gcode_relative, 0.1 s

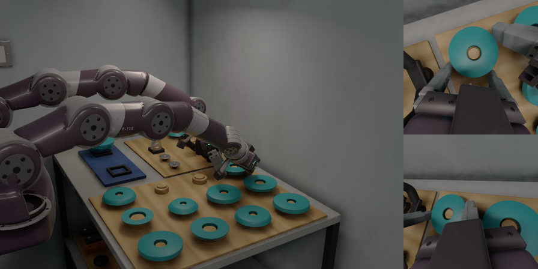R 762 -26 42, 64 36 -68, 34 -93 -17, 0. L 701 55 31, 35 -20 -92, -48 -88 1, 86. Base. Camera 24 -967 579, 48 81 -33, 86 -51 1

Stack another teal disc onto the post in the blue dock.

T1 G91 G1 X0.9 Y0.7 Z7.1
T2 G91 G1 X0.9 Y-0.2 Z7.3 A0.0 B0.0 C0.0 S84.5
